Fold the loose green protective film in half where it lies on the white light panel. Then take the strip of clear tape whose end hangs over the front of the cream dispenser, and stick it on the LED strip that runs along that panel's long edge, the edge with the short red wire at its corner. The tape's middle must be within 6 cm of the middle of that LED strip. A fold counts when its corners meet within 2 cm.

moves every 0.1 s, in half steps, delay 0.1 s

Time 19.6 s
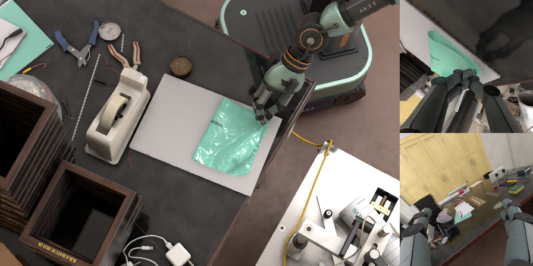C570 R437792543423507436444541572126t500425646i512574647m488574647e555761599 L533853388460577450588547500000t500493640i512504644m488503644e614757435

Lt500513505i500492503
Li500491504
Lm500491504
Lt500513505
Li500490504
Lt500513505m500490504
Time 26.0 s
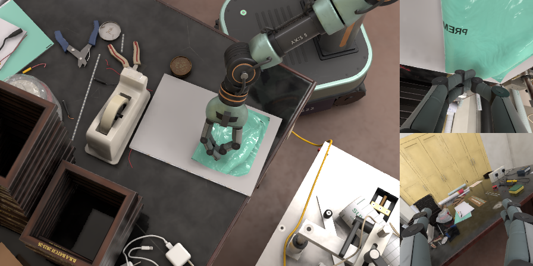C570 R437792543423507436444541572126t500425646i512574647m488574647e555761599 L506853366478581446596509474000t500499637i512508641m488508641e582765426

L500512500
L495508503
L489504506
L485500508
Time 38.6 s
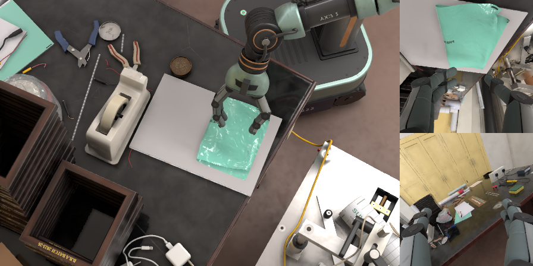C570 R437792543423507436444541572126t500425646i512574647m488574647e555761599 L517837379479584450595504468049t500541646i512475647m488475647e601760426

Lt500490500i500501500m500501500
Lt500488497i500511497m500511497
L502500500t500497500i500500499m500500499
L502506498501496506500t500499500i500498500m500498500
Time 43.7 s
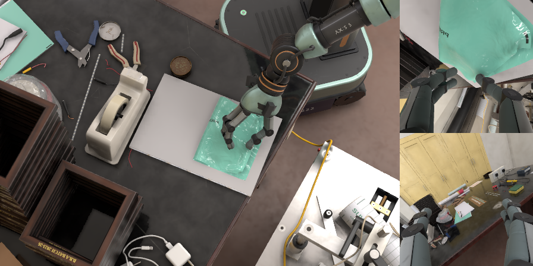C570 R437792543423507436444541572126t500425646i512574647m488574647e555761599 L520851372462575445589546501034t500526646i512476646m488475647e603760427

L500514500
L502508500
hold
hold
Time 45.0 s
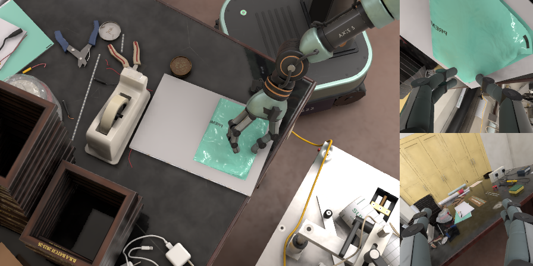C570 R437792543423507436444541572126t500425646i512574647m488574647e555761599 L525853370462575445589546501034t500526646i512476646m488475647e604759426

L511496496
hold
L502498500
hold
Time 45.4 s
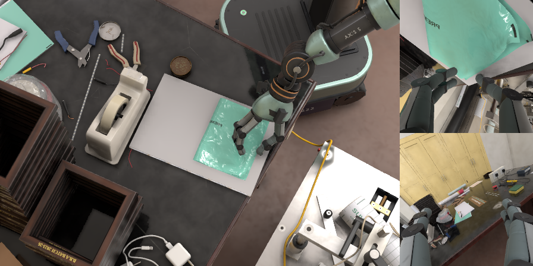C570 R437792543423507436444541572126t500425646i512574647m488574647e555761599 L527853369462575445589546501034t500526646i512476646m488475647e605758425

L502494500
L500474500
L500452502
L497440506496502499500
L492444511492506499500
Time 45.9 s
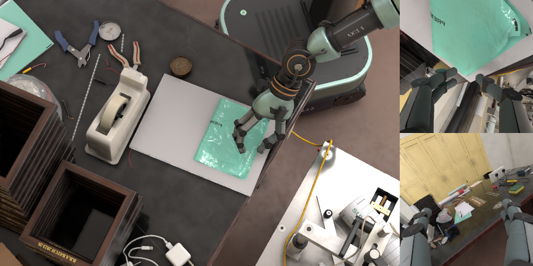C570 R437792543423507436444541572126t500425646i512574647m488574647e555761599 L526848369462575445589546501034t500526646i512476646m488475647e608756424

L483460520486514496500
L473476528479522495500
L469486534473524492500
L466488535473524492500
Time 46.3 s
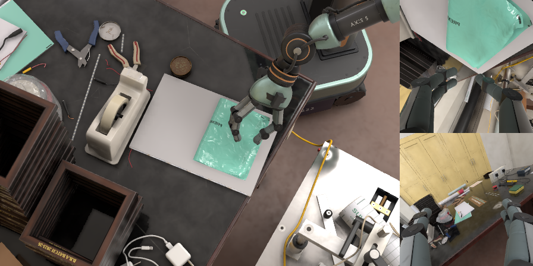C570 R438792543423507436444541572126t500425646i512574647m488574647e555761599 L523839373459570442590543488034t500526646i512476646m488475647e611755425

L466488535473524490500
L466488535473524490500
L466490535472522488500
L468490536472522488500
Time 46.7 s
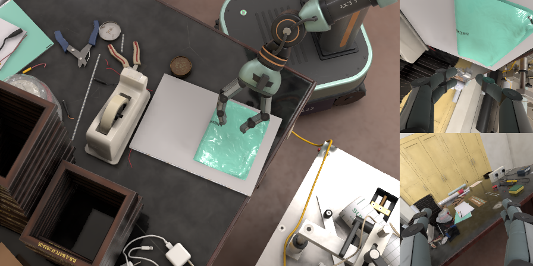C570 R437792543423507436444541572126t500425646i512574647m488574647e555761599 L516837380453562437588531465034t500526646i512476646m488475647e609760435

L469490534472522488500
L471490532472520486500
L471490532472520486500
L471490532474520486500
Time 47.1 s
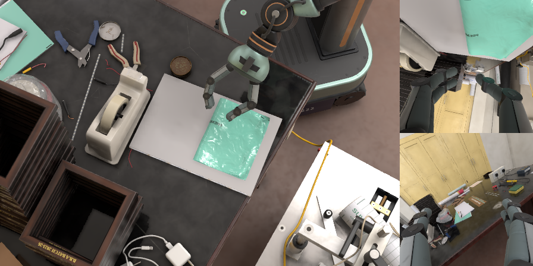C570 R437792543423507436444541572126t500425646i512574647m488574647e555761599 L509835387449553432584513447034t500526646i512476646m488475647e604763444

L471492530474520484500
L471494528472520484500
L471496528472520482500
L473500528474520482500
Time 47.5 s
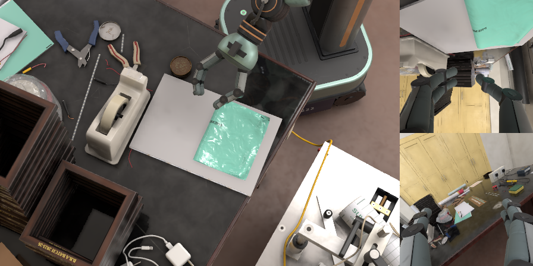C570 R437792543423507436444541572126t500425646i512574647m488574647e555761599 L502833393445546430575492435034t500526646i512476646m488475647e600765451

L475504529474520482500
L476506527475520480500
L476506525475520480500
L476506525475520480500
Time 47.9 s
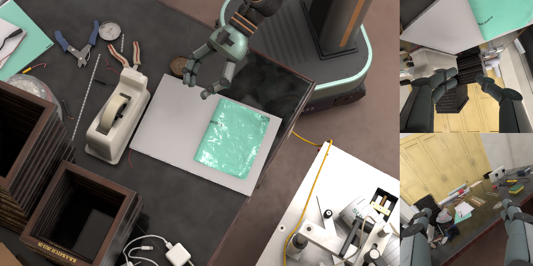C570 R437792543423507436444541572126t500425646i512574647m488574647e555761599 L496834399441541431563469428034t500526646i512476646m488475647e595766456

L478508523476520482500
L478506523476520482500
L478506523477520480500
L478506523475520480500
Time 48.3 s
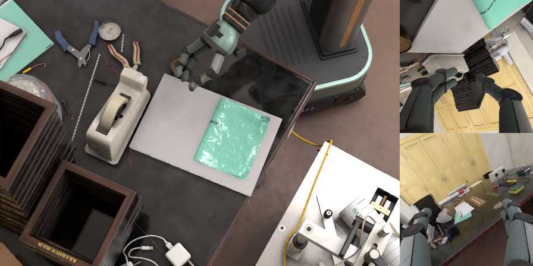C570 R437792543423507436444541572126t500425646i512574647m488574647e555761599 L491835404436537432546448428034t500526646i512476646m488475647e591767459

L481506521474520482500
L478506523474522482500
L478506523474522482500
L481506521474520484500
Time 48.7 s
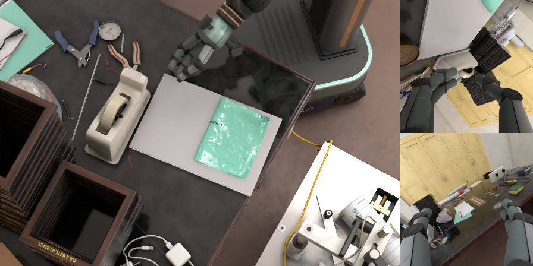C570 R437792544423507436444541572126t500425646i512574647m488574647e555761599 L486837409431534436527430434034t500526646i512476646m488475647e587768460

L481506521474520484500
L479506521474520484500
L481506521474522482500
L481504519474522482500
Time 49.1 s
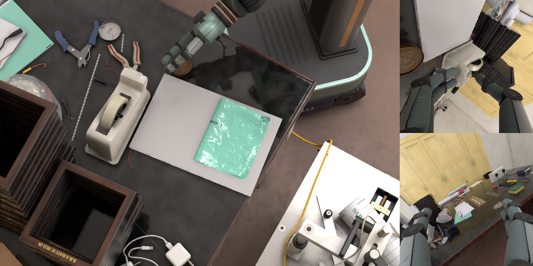C570 R437792544423507436444541572126t500425646i512574647m488574647e555761599 L481838414426531440508416446034t500526646i512476646m488475647e583768461

L481504519476522484500
L481506519478520486500
L485504516481516489500
L490502511485510492500
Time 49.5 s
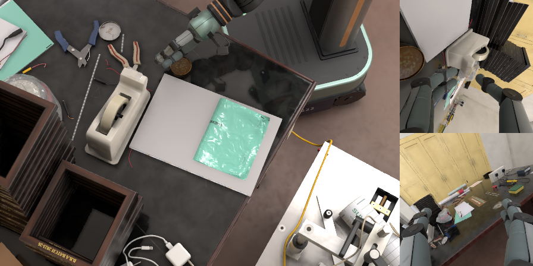C570 R437792544423507436444541572126t500425646i512574647m488574647e555761599 L476840419421530447489407464034t500526646i512476646m488475647e580768460

L497500506492506497500
hold
hold
L502498498
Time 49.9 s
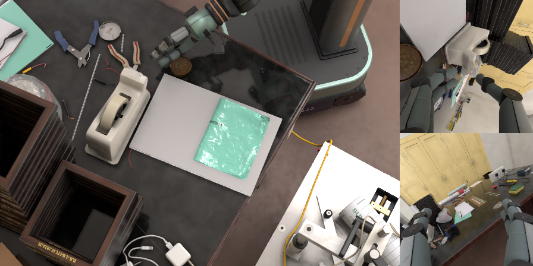C570 R437792544423507436444541572126t500425646i512574647m488574647e555761599 L475840420420529448485406469034t500526646i512476646m488475647e579768460

hold
L502498498
L502498498
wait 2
L487500492
L474504484
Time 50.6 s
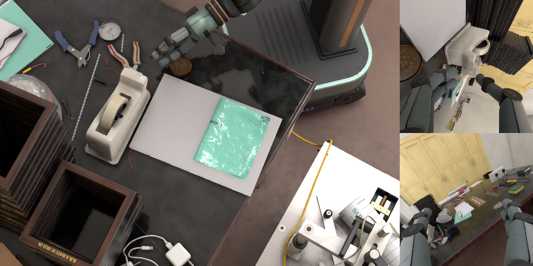C570 R437792544423507436444541572126t500425646i512574647m488574647e555761599 L475840420420529448485406469034t500526646i512476646m488475647e579768460

L465504480500498500500
L467506481
L467504481
L472504484
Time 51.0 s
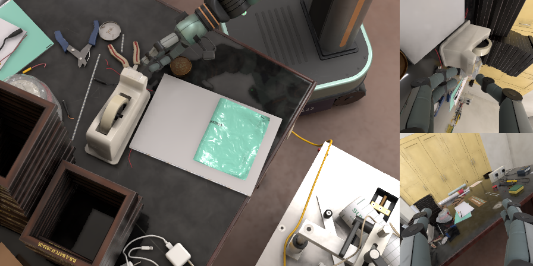C570 R437792543423507436444541572126t500425646i512574647m488574647e555761599 L468841416420529448486406469034t500526646i512476646m488475647e572769457

L483500491
hold
hold
hold
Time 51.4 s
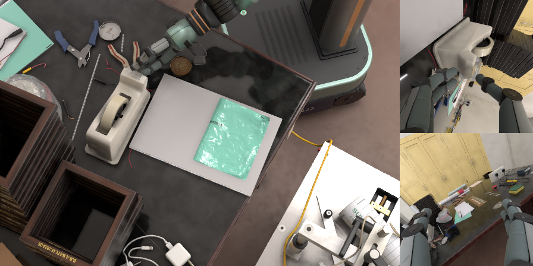C570 R437792543423507436444541572126t500425646i512574647m488574647e555761600 L464842414420530448485406469034t500526646i512476646m488475647e567769455

hold
Lt500494500i500504500m500505500
hold
Lt500494500i500504500m500505500
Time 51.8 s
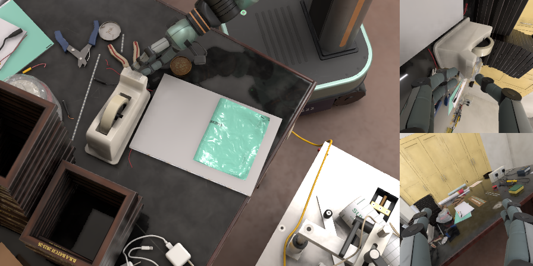C570 R437792544423507436444541572126t500425646i512574647m488574647e555761599 L464842414420530448485406469029t500523646i512477646m488477647e567769455

Lt500494500i500504501m500505500
Lt500494500i500504501m500505500
Lt500494500i500505500m500505500
Lt500494500i500506500m500505500
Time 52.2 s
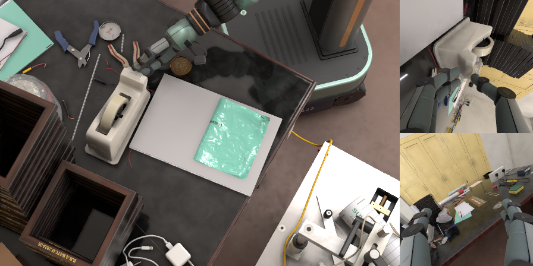C570 R437792544423507436444541572126t500425646i512574647m488574647e555761599 L464842414420530448485406469016t500516646i512482647m488483647e567769455

Lt500494500i500506500m500505500
Lt500494500i500506500m500505500
Lt500499500i500506500m500505500
Lt500500499i500506499m500505500
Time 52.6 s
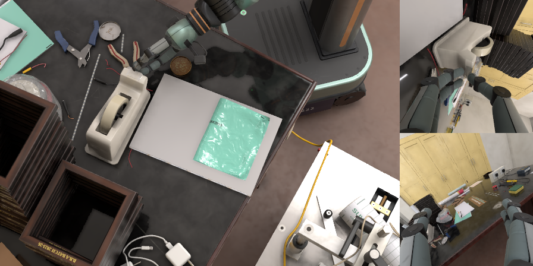C570 R437792544423507436444541572126t500425646i512574647m488574647e555761600 L464841414420529448486406469005t500511647i512488647m488489647e567769455

Li500506500m500506500
Lt500497499i500501500m500501500
Lt500492497i500503498m500503498
hold
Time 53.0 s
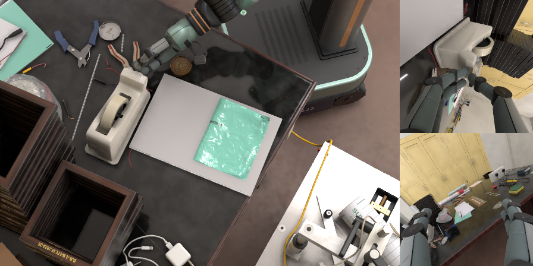C570 R437792544423507436444541572126t500425646i512574647m488574647e555761599 L464842414420530448485406469001t500511646i512493647m488493647e567769455

Lt500493497i500503498m500503498
Lt500494498m500503499
hold
hold
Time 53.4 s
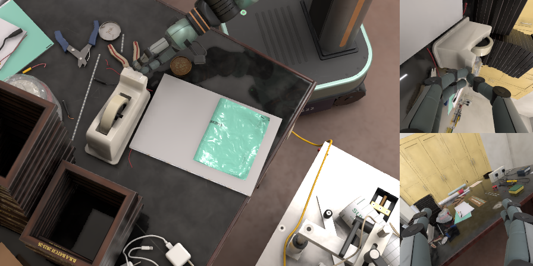C570 R437792544423507436444541572126t500425646i512574647m488574647e555761599 L464841414420529448486406469000t500509645i512494645m488493646e567769455

L501476496
L497450495
L493424493500498500500t500495498i500504499m500504499
L493416493t500495498i500506498m500504498
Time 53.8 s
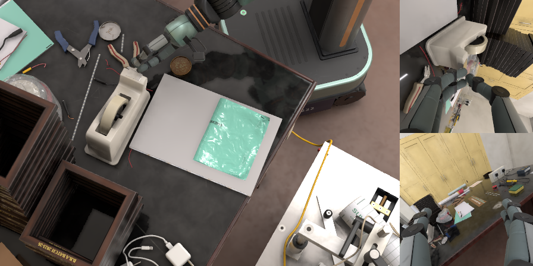C570 R437792543423507436444542572126t500425646i512574647m488574647e555761599 L463835414420530448485406469000t500507645i512494646m488494646e571769456

L493414493t500494497m500505498
L493414493t500493497i500506498m500506498
L495424491502500502500t500492496m500506497
L502438488507498505500t500491496i500507497m500507497
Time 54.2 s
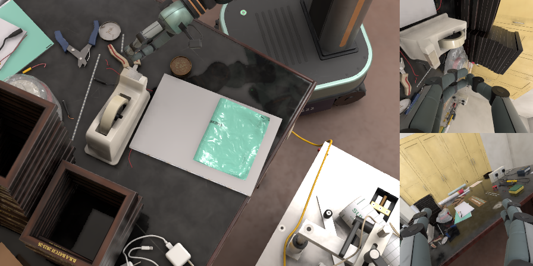C570 R437792544423507436444541572126t500425646i512574647m488574647e555761599 L462818412421530447485406469000t500507645i512495646m488494646e579769459

L513464480517494509500t500490496i500508497
L523484469526490512500t500489495i500508496m500508496
L530500462530488515500
L532506460532488515500t500488494i500510495m500509496
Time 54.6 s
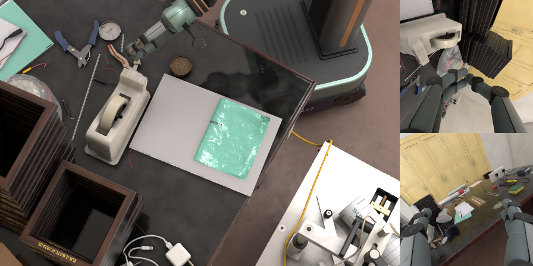C570 R437792544423507436444542572126t500425646i512574647m488574647e555761599 L465812408421533448493411455000t500506645i512495646m488495646e584768457

L532508460534486515500
L532508462534486515500t500486493i500511495m500511495
L532506462534488515500
L534508461534488513500t500485492i500512494m500512494
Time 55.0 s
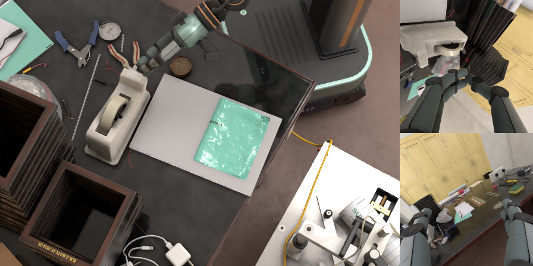C570 R437792543423507436444541572126t500425646i512574647m488574647e555761599 L471814400422536449508424435000t500506645i512495646m488495646e589768450

L535508459535486511500
L535508459535486511500t500484491i500514494m500513494
L535508459533486511500
L537508457535486511500t500482490i500514493m500514493
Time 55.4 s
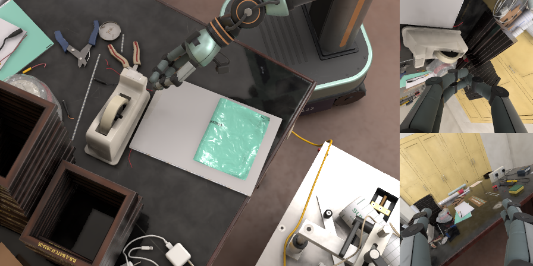C570 R437792543423507436444541572126t500425646i512574647m488574647e555761599 L478816391423542451520444420000t500506645i512495646m488495646e595766440

L535508457535484509500
L535508459533484507500t500481489i500515492m500515492
L533508458533484507500
L535508459533484507500
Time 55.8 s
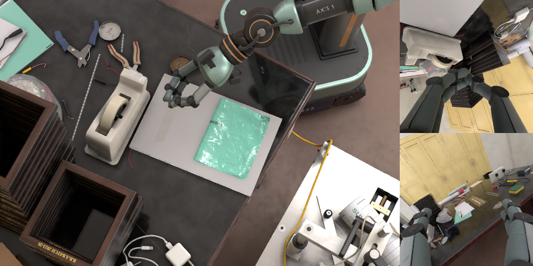C570 R437792543423507436444541572126t500425646i512574647m488574647e555761599 L485818382426549454533467411000t500506645i512496646m488495645e600761429

L535508459533482507500
L535506459534480505500
L533506458532480505500
L535508459532480505500
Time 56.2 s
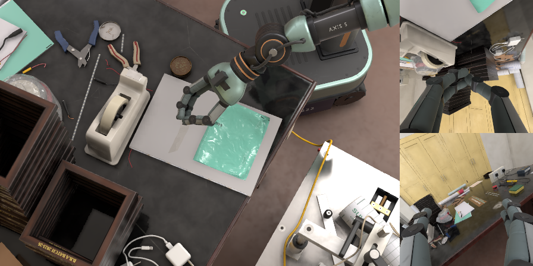C570 R437792543423507436444541572126t500425646i512574647m488574647e555761599 L492820374429556457546491412000t500506644i512496646m488495645e604756418

L532508460532478503500
L532506462530476503500
L530506464528476502500
L530506464528476504500
